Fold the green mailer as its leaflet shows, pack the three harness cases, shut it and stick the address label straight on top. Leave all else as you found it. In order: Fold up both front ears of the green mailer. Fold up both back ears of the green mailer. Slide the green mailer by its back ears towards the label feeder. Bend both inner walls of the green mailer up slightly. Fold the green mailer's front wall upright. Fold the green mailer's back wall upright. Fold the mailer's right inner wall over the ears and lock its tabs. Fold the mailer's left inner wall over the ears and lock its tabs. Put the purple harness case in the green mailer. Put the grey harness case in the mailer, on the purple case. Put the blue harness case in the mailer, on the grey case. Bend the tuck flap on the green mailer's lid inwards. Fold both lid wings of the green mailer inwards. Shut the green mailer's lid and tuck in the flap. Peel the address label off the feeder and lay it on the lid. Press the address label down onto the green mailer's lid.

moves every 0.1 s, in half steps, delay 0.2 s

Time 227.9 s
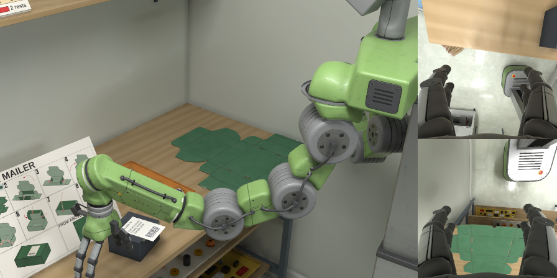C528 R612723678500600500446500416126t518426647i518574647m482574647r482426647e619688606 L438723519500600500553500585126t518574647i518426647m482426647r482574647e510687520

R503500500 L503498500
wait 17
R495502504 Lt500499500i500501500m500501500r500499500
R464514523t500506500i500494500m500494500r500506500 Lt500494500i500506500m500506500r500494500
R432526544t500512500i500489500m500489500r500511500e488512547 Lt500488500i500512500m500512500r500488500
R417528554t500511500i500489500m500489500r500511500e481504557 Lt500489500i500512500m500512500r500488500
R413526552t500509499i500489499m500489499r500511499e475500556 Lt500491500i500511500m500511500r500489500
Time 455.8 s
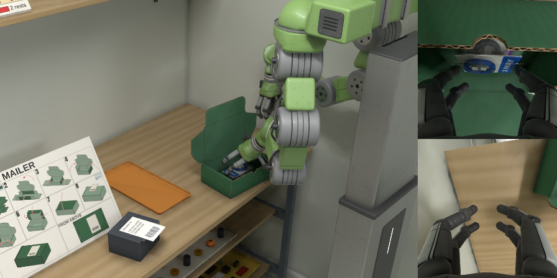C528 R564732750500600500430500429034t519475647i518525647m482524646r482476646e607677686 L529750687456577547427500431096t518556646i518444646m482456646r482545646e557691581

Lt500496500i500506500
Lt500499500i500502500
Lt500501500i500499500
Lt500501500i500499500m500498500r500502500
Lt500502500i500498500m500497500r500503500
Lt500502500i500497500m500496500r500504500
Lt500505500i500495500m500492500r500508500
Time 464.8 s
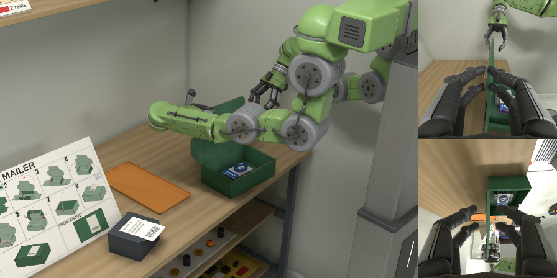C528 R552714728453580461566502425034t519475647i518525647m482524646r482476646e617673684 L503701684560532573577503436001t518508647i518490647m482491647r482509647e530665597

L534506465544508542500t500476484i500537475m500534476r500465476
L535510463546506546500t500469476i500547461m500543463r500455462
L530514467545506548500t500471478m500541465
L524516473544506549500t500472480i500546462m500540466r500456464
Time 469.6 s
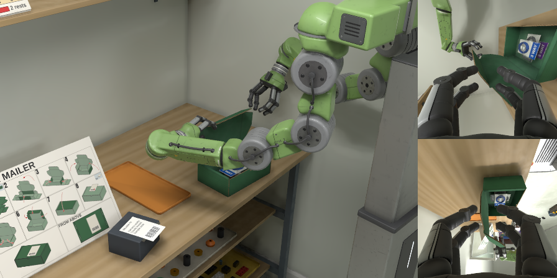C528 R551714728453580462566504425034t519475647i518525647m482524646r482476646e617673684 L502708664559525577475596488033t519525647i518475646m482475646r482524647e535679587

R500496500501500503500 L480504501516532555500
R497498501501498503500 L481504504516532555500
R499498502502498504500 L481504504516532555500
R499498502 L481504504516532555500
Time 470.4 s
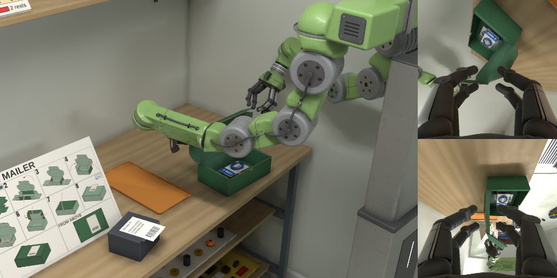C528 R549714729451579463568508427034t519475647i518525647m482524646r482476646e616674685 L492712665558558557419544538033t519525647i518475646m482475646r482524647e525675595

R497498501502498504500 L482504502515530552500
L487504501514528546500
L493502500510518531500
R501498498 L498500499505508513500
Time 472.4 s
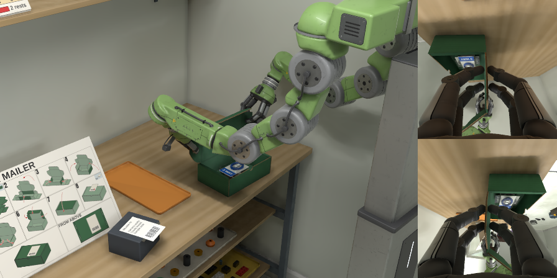C528 R541725724449577461569509428001t519491647i518508647m482510647r482490647e614677683 L491725674538576552427491568003t519506647i518487646m482487646r482510647e531682598

R504498498500504500500t499513493i500480490m500483491r500517491 L502500497500496500500i500499500m500505500
R508500491499522502500t500524485i500463475m500466477r500533478 L509500494499478497500i500501499m500501499r500498499
R510500485497542501500t500533476i500454462m500456463r500543463 L516500487501458496500t500486493i500519491m500518491r500480489
R514500480496552502500i500456463m500458465r500542465 L523500484502448497500t500474484i500536478m500534477r500465475
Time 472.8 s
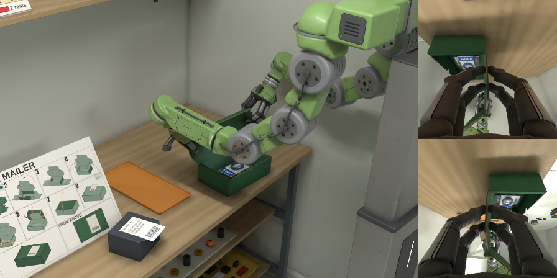C528 R541725724448577463566509426000t518493647i518507647m482507647r482493647e614677683 L491725674537576553425491565002t519507647i518489647m482490647r482507647e532682598

R513500477496554502500t500532477i500457464 L523500487502446497500t500467476i500543466m500544465r500457463
R510500478496554502500r500541466 L523500491502446497500i500541468r500458465
R505500479496552502500 L521500495502446497500
R503502478495552504500 L521500497503446495500t500468477r500459466
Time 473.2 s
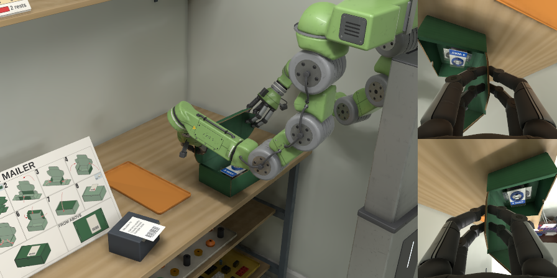C528 R543725721437576484533507406000t518494646i518506646m482506646r482494646e623686668 L495725671516575564406493532000t519505646i518493645m482491645r482503645e545689589

R501502477495554504500 L522500500503446495500
R498500474495554504500 L523500501503446495500
R497500476495552504500 L524500504505448493500
R493500478491548506500 L523498506507452490500e529510476
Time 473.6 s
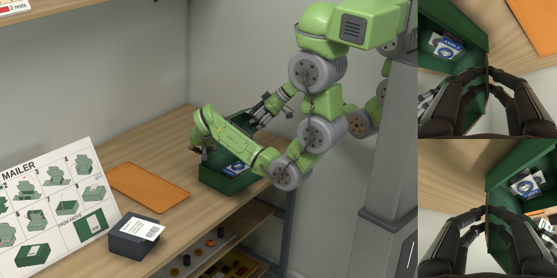C528 R544726717434575508493505400000t518494646i518506646m482506646r482494646e631690653 L498726671491575566400495492000t519505646i518493645m482491645r482503645e559693580

R492500480484542509500 L520498506507458486500
R491502482482540509500 L518500510509460484500
R488500482482540509500 L518500512510458482500
R486500481483542510500 L518500512511458481500
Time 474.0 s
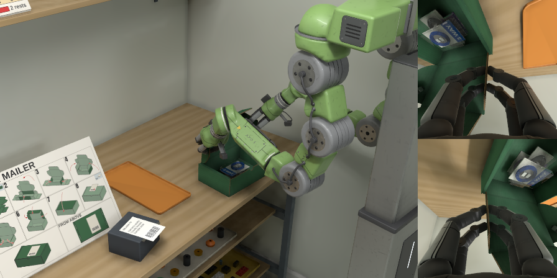C528 R543725714437574525459496409000t518494646i518506646m482506646r482494645e636692645 L502726672474574562409504458000t519504645i518493645m482491645r482503645e566694575

R486500481482544512500 L517498514512458482500
R485500483482544512500t500530479m500457464r500540467 L516498516514456480500
R484500484482540512500 L516498516512458482500
R488500489487524508500i500455462r500540468 L511498512508474488500t500470479i500542467m500544465r500461468
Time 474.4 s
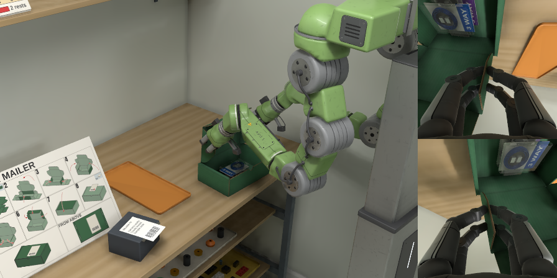C528 R541725711442573536433481429000t518495645i518507646m482507646r482495645e638692643 L504726674464573558429519432000t519504645i518492646m482491646r482503645e568694574

R495500494495508504500 L505498506
hold
hold
R504500501505478496500t501523486i500463474m500464475r500532479 L499498494498522506500t500476485i500535476m500537475r500468478
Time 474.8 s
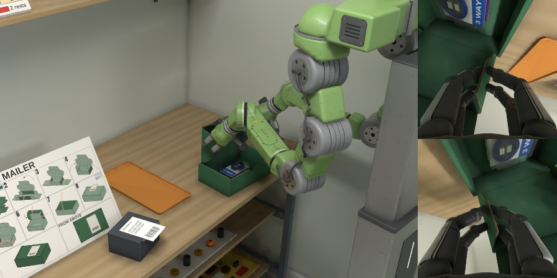C528 R539725710445573540423474441000t518495645i518507647m482507646r482495645e637691643 L505726676459573554443525422000t519504645i518492646m482490646r482503645e567694575

R513500506514458490500t500508496i500486493m500486493r500512494 L493498488493542514500t500491496i500513494m500514494r500488494
R515500510518450491500t500499500i500501500m500501500r500500501 L490498486490548518500t500501500i500499500m500499500r500500501
R514500512518450491500t500499500r500499500 L487498487490548518500t500501500r500501500
R514498515520452489500t500498500i500501500m500502500r500499500 L486496485490548518500t500502500i500499500m500498500r500501500
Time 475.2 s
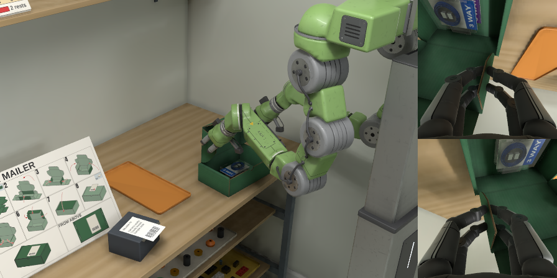C528 R541725711441573534435482426000t519494645i518508647m482507647r482494645e638691643 L504726674465573559427518434000t519504645i518491646m482490647r482504645e568694574

R516496516518452491500t500498500i500501500m500502500r500499499 L484494484489548519500t500502500i500499500m500498500r500501499
R521484515516454494500t500494500i500506499m500507500r500496499 L486484478493546517500t500506500i500495500m500495500r500506499
R531472514513456495500t500486500i500512499m500511500r500488500 L488472468495544514500t500513501i500489500m500489500r500514500
R543456512509460497500t500483501i500516500m500515500r500483501 L489458456496540509500t500517501i500485500m500485500r500519501
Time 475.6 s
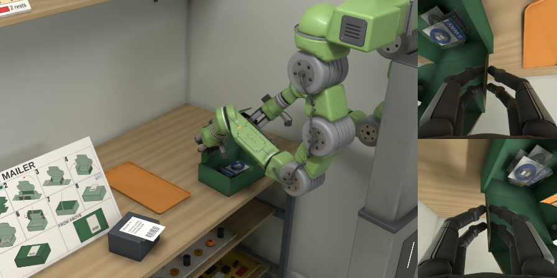C528 R544725714436573522466498406003t518491646i518510647m482510647r482491646e636691645 L501725671477573564407502464003t519507646i518488647m482488647r482507646e567694575

R547446513503466495500t500482501i500518500m500517500r500480501 L488446453495534504500t500519501i500482500m500482500r500521501
R538448519493480488500t500483501i500518500m500519500r500480501 L483448462490520493500t500519500i500481500m500481500r500520500
R521456526485496480500t500483500i500518500m500518500r500482500 L474456478481504485500t500518500i500482500m500482500r500518500
R497468532476514471500t500489500 L466468503471486475500i500489500m500489500
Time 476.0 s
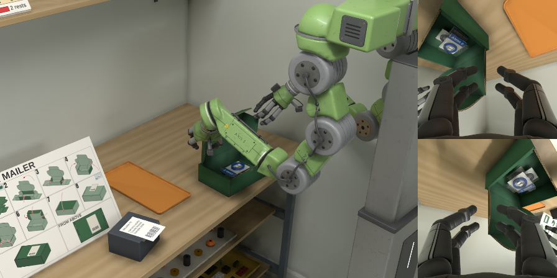C528 R553715717434575508492503400040t518472647i518527647m482527647r482473646e635690649 L499715662491575566401496491040t519528647i518472647m482471647r482527647e564692576

R477478537469528464500 L463478523462472467500r500507500
R467482538465534459500r500497500 L460484531459466465500
R466482540466538457500 L460484533459462465500
R467482538468540459500 L463482533460460466500
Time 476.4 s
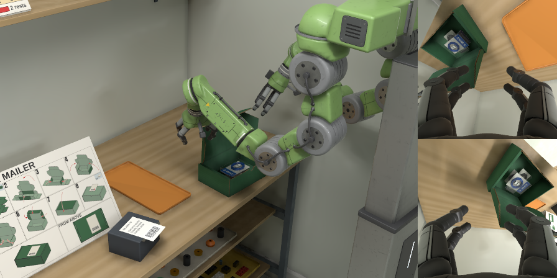C528 R551709724452588498479487403068t518458647i518542647m482541647r482459646e625682663 L492709663501588547404513477068t519542647i518459647m482458647r482541647e549685587

R470484533469540464500 L465484530464460468500
R476490527474546475500 L471490524474456475500
R483496522480552484500 L478496519485450480500
R489502512487554494500 L485502511495444487500
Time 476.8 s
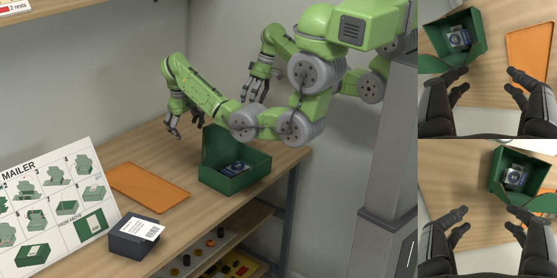C528 R544707732477596485446474420068t518458647i518542647m482542647r482458647e608664681 L483707670514596523421525444068t519542647i518458647m482458647r482542647e532669605

R493502507494552501500 L491502506502446494500
R499502502498536503500 L499502502504464498500
R500498500501516503500 L501500498503484499500
R500502500502506501500 L500500500
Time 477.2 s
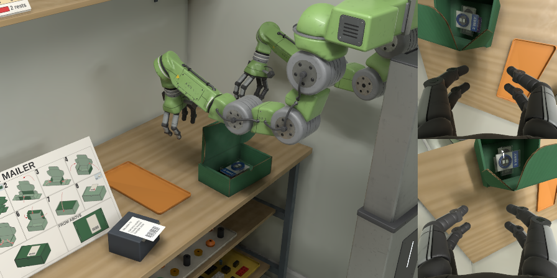C528 R541707736475596485419471449068t518458647i518542647m482542647r482458647e605659685 L480707673514596525451529418068t519542647i518458647m482458647r482542647e528664608

hold
L502500501500500500500
hold
R500498493 L509500501
